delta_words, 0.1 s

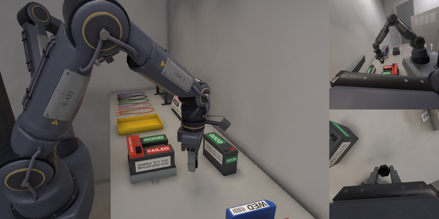R 71 387 551, -1 100 0, -31 0 -95, 31. L -230 92 910, 45 7 -89, -83 39 -39, 110. Camera 484, -1 35 94, 100 4 0

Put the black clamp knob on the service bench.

R down 36 cw 9 close 10 L right 0 tipaway 0
